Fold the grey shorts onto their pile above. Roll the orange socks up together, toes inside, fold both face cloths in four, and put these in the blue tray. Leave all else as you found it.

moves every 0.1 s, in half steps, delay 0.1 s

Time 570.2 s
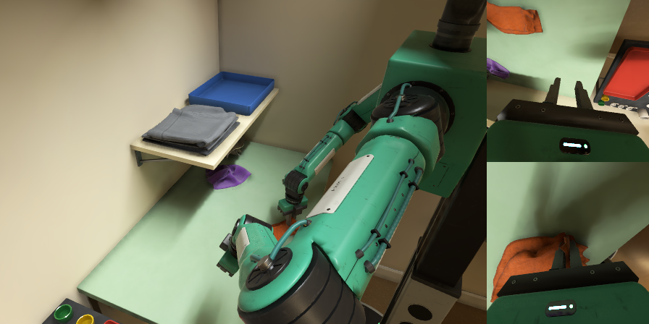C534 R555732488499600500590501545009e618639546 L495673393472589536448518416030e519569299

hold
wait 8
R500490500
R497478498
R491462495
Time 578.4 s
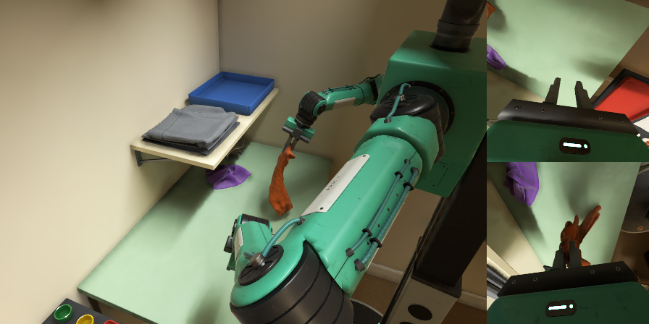C534 R546661512461592492588534468008e643618570 L501675397485592537476533409030e517571301

L538502522508462463500
L542502524509458461500
L542500527509454457500
L545496530506452453500
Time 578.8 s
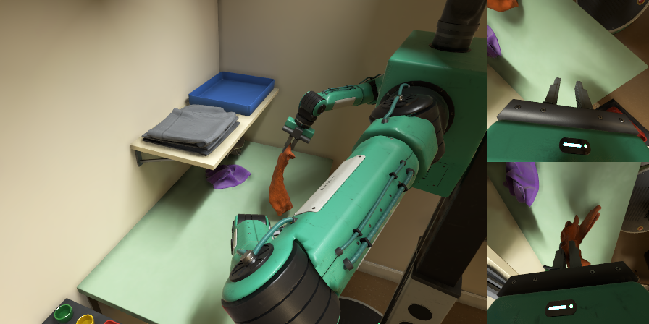C534 R546661512461592492588534468008e643618570 L509676401500591541514541410030e515572303

L547492534504450449500
L548490537503446446500
L549486540501444443500
L548484541498442439500
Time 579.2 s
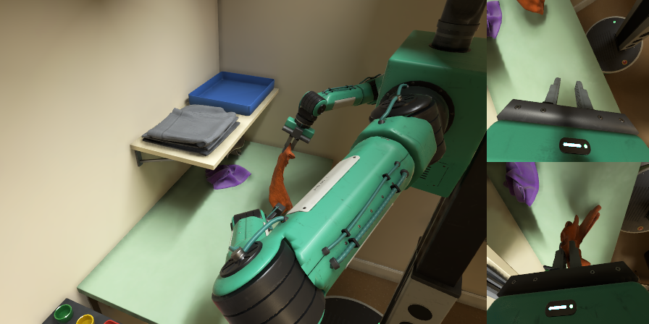C534 R546661512461592492588534468008e643618570 L518675409518587547560528426030e512575306

L546480545496440435500
L543474550495438433500
L542470552493436429500
L539468552488436424500
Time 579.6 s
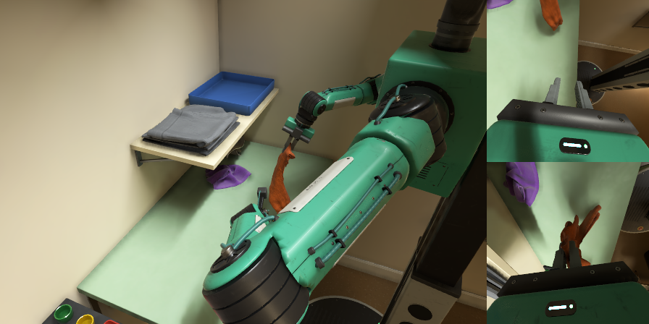C534 R546661512461592492588534468008e643618570 L527671419534575556591488461030e509578309

L535466555485436422500
L530464556482438418500
L524462558482438416500
L519460559479438412500
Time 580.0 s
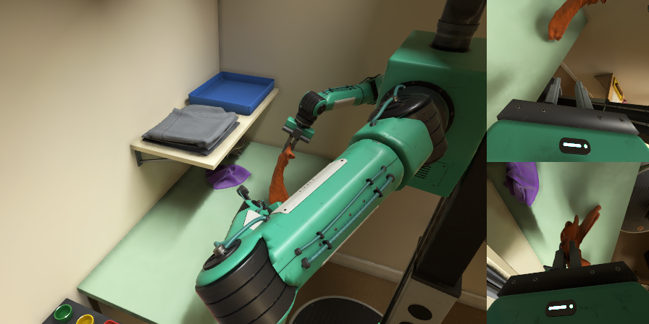C534 R546661512461592492588534468008e643618570 L534664430545558567575434507030e506583313

L513460558476440410500e483520525
L509462556473444406500
L503464555473446403500
L499466555470446400500
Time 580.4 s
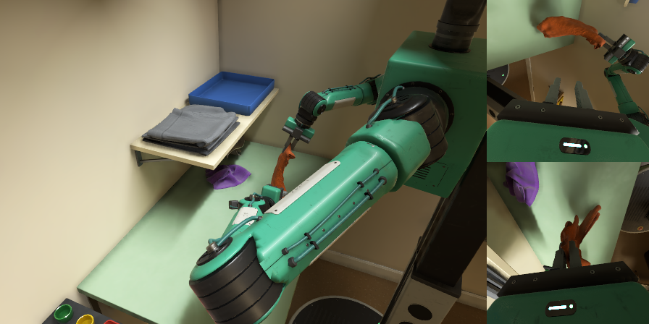C534 R546661512461592492588534468008e643618570 L536656443547540578507410542030e503587318

L495468553468448399500
L492474551469452397500
L490478550469454397500e491526527
R503500499 L487482546469458394500
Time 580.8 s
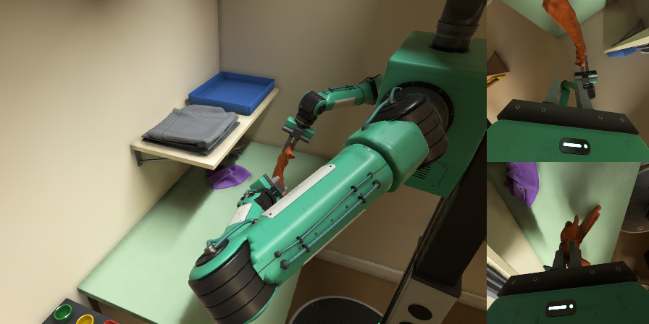C534 R546661512461592492588534468008e643618570 L534650454541526588431446548030e501593323

L487486543469460394500
L488492541470462395500
L489496540470464395500
L491500536471468393500
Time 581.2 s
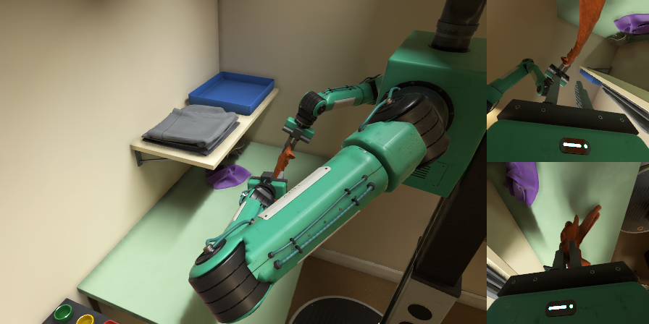C534 R546661512461592492588534468008e643618570 L531648463531518593407524527030e500599328

L493502533472470396500
L495506529472472396500e498524524
L497506529473472399500e498522524
L501508526475474400500
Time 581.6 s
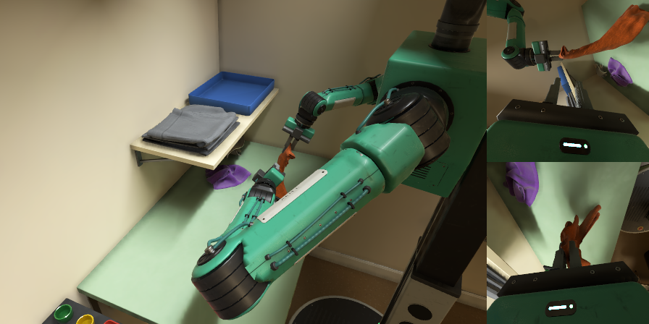C534 R546661512461592492588534468008e643618570 L529649470524517596449586497030e500605332

L507510525477476404500
L508510523478478406500
L510508522478480409500
L511508520479482412500e499516522
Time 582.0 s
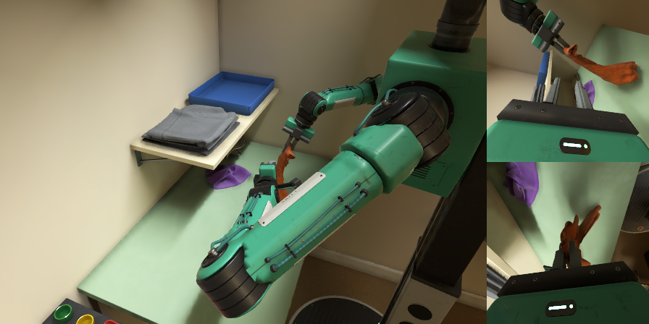C534 R546661512461592492588534468008e643618570 L530651476520519596520595477030e501610336

L515508518479484416500e496514523
L513504517481484420500e498514520
L517504514483486426500e504518516
L517504514485488429500e504518516
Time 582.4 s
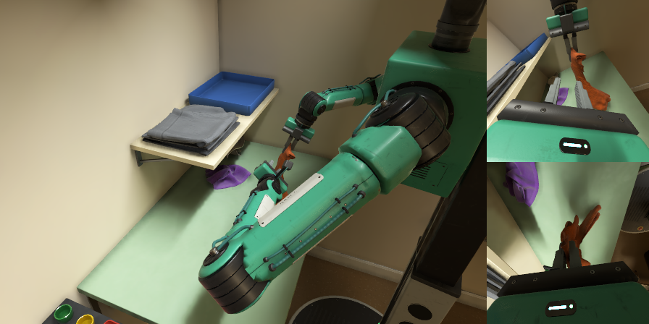C534 R546661512461592492588534468008e643618570 L532653480521520596573562471030e501614340

L518502513485488434500e505518515
L518500513485490438500e505518515
L518498513486492444500e505516512
L516500509488492449500e505514512
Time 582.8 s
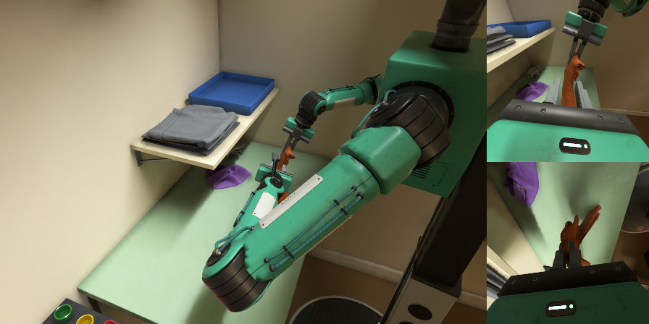C534 R546661512461592492588534468008e643618570 L536654483523521595595517473030e502618343

L514498508489492455500e504512509
L512496507491494460500e504512509
L510496506492496465500e505510507
L510498503494496471500e503508506
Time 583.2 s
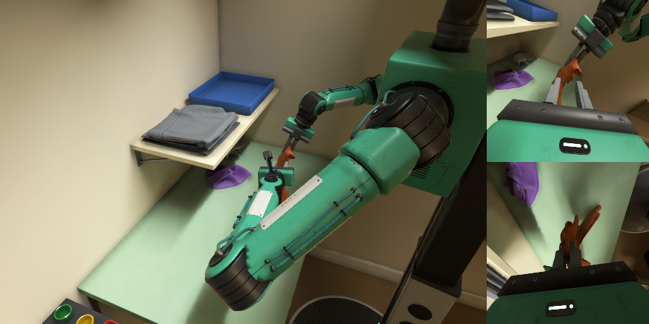C534 R546661512461592492588534468008e643618570 L538653485525520595596484478030e503620345

L510498503495496476500e503506506
L508498502497498482500e501506505
L504498500499498490500e501502505
L503500499500500496500
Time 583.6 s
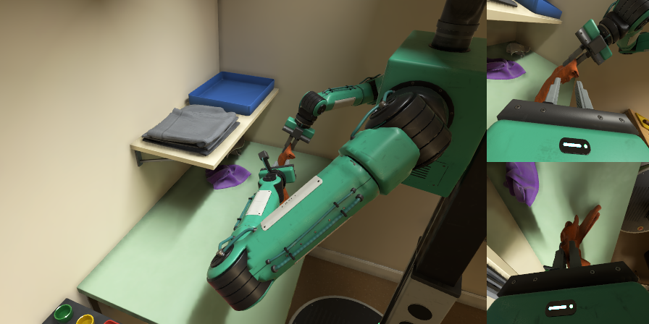C534 R546661512461592492588534468008e643618570 L540653486526519595593468481030e504621346

hold
L501498498500500500500
hold
hold
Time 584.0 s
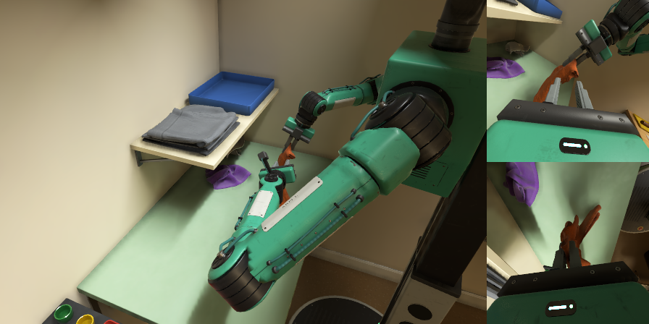C534 R546661512461592492588534468008e643618570 L540653486527519595592466481030e505622346

hold
hold
L501498498
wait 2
R500498493499500497500 L501498498501500505540
R496496486498500492500 L501498498502502508540
R491494479497498489500 L502498497504504514540
R490494473496498486500 L501498498505504519527
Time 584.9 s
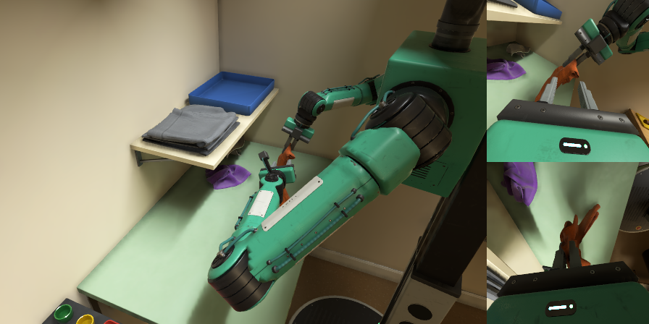C534 R545661511464593491589532468008e641619569 L540653486526519595593470480053e504622346

R490494473496498486500 L501498498508504523500
R490496473496498486500 L503498499508504523500
R491494472495496485500 L504498498506504522500
R491494472495496485500 L504498498506504522500
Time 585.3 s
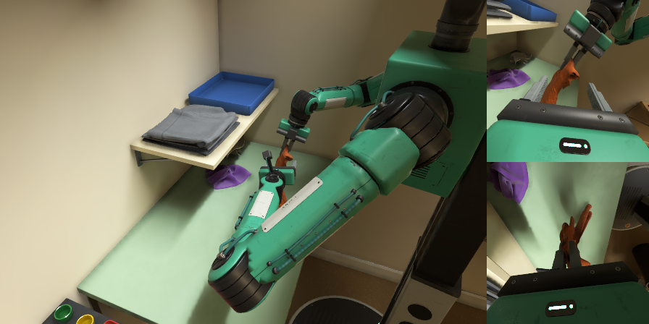C534 R543660506473596488593522469008e632621567 L539653486526519595596485476080e505622345

R488494472496498486500 L501498498506504522500
R490494473496498486500 L503498499504504521500
R494496478497498489500 L503498499504504516500
R496498486498498492500 L503498499503504511500
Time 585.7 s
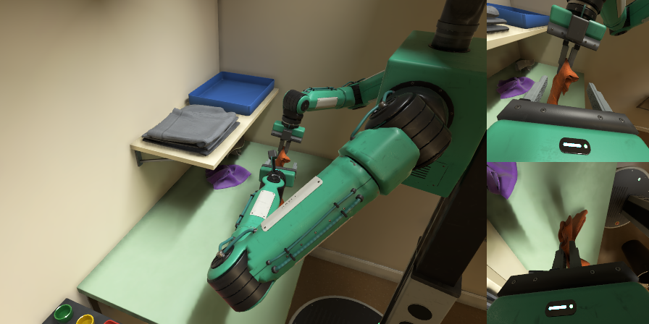C534 R540659500484597485595511471008e622622564 L539653486526519595596502473080e504621346

L504500498501502505500
hold
R503498499
hold
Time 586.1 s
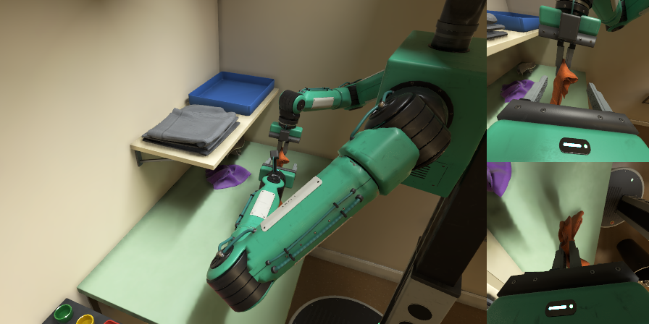C534 R539659499488598484596507472008e619622563 L540653485527519594596507472080e504622345

L502498501
hold
hold
hold
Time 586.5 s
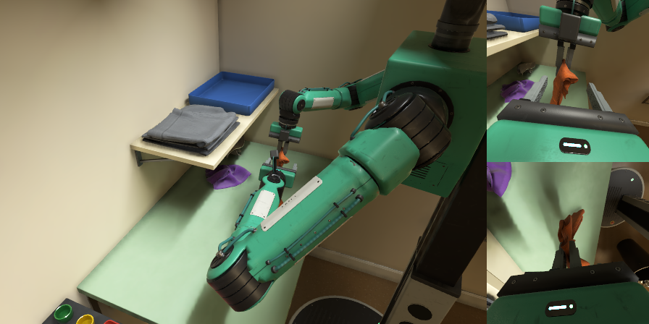C534 R539659499488598484596507472008e619622563 L539653486527519595596507472080e504622346

hold
hold
hold
hold
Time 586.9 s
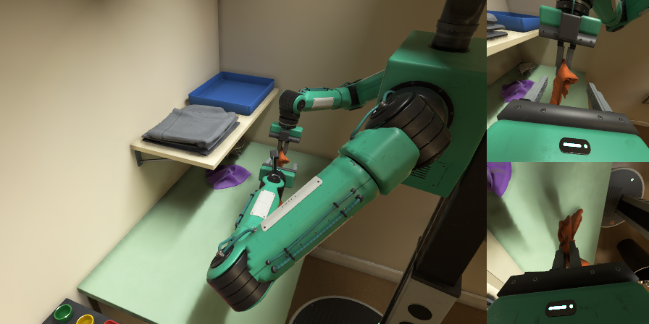C534 R539659498488598484596508472008e619622563 L539653486527519595596507472080e504621346

hold
hold
R502498492
R500496484
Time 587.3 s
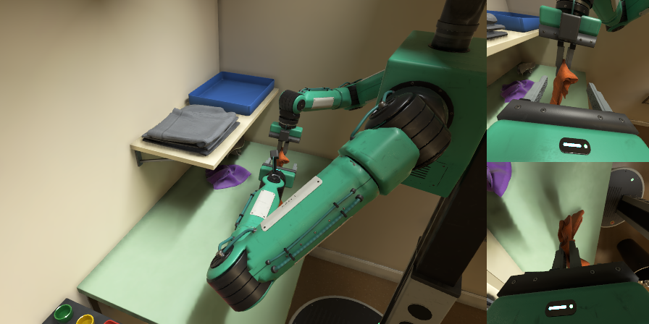C534 R539659498488598484596507472008e619622563 L539653486527519595596507472080e504621346

R498494476
R496494470
R497494468
R497492468
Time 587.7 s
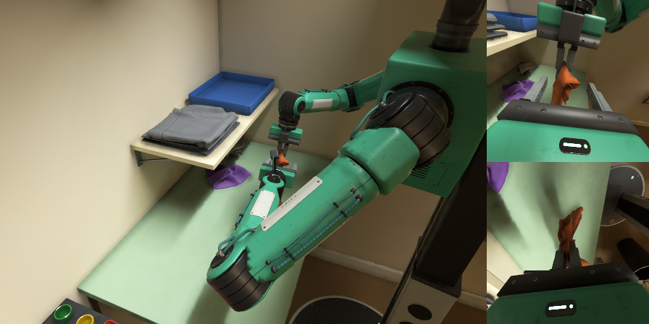C534 R538658493488598484596507472008e616623561 L539653486527519595596507472080e504621346

R498494476
R500496484
hold
hold
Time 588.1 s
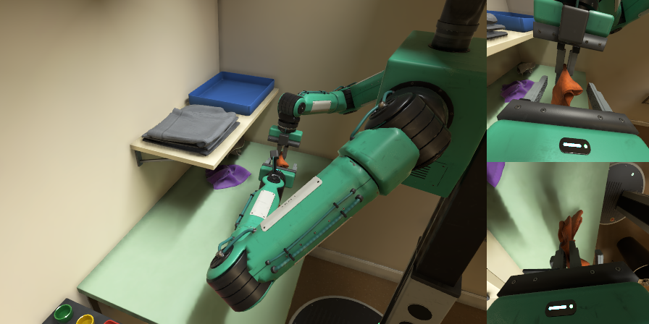C534 R538658489488598484596507472008e612624559 L539653486527519595596507472080e504621346

hold
hold
hold
hold
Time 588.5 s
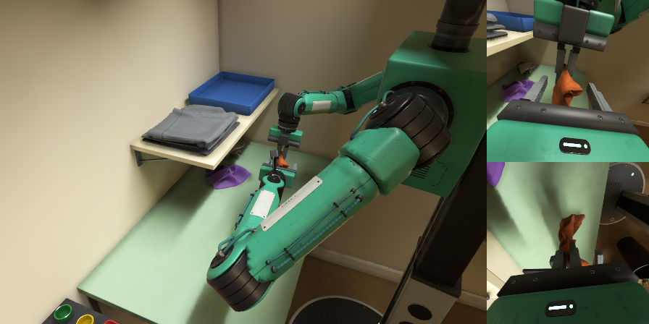C534 R538658489488598484596508472008e612624559 L539653486527519595596507472080e504621346

L503498499500500500496
R504498498
R506498497
R511500497 L503498499500500500496
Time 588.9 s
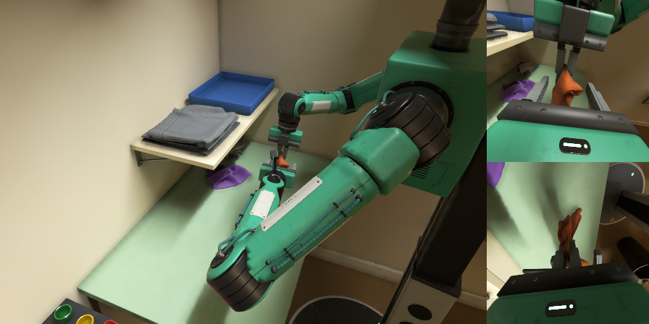C534 R538658489488598484596508472008e612624559 L539653486527519595596507472076e504621346

R513500498
R511498497 L503498499500500500496
R508498498
L503498499500500500496
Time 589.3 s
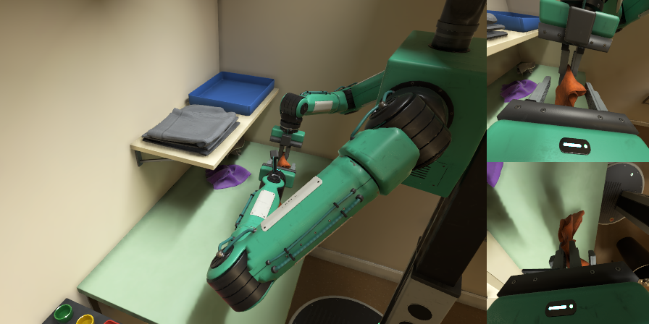C534 R540658488487598484596508472008e613625559 L540653486527519594596507472069e504621346

hold
L502498501500500500496
hold
L503498499500500500496
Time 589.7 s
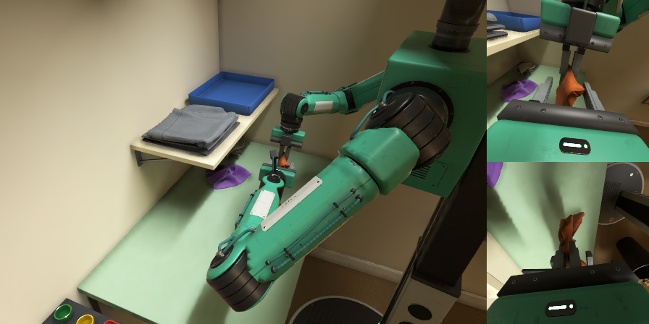C534 R540658488488598484596508472008e613625559 L539653486527519594596506472061e504621346

hold
L503500499502500501496
hold
L503498499500500500496
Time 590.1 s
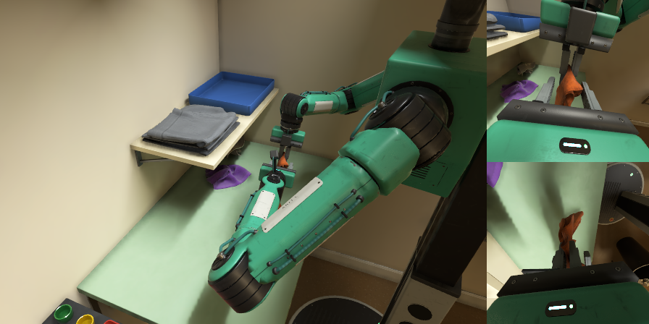C534 R540658488488598484596507472008e613625559 L539653486527518595596507472053e505622345

hold
L503498499499500502496
hold
L502498501500500500496
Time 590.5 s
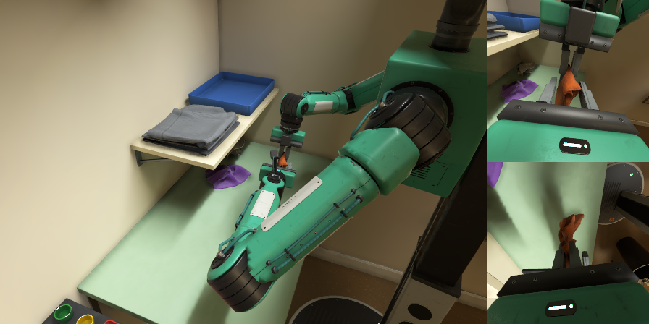C534 R540658488488598484596508472008e613625559 L540653485527519595596507472045e504622345

hold
L503498499500500500496
hold
L503498499500500500496
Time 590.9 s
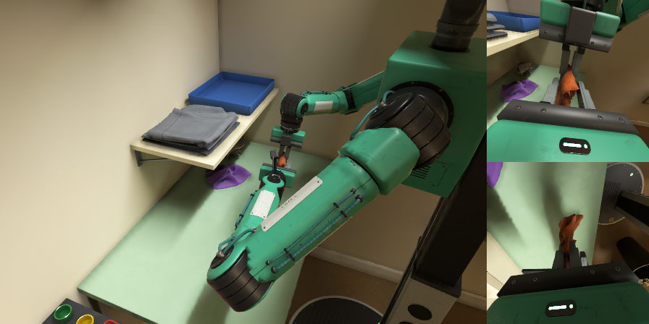C534 R540658488488598484596508472008e613625559 L540653486527519595596507472037e504622346

hold
L503498499500500500496
hold
L503498499500500500496
